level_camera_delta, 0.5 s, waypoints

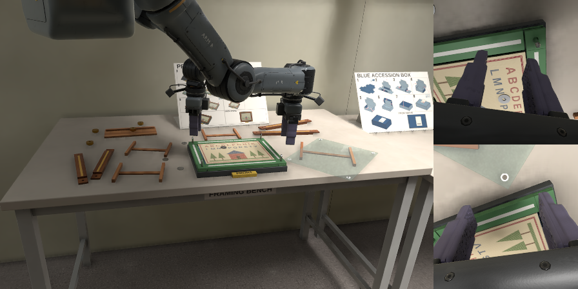R 250 388 1065, 0 100 0, 1 0 -100, 71. L -65 388 1114, 0 100 0, 15 0 99, 42. Base. Camera 485, 1 37 93, 100 -3 0

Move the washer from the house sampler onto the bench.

R500500500500500500500 L501500500 B532591333
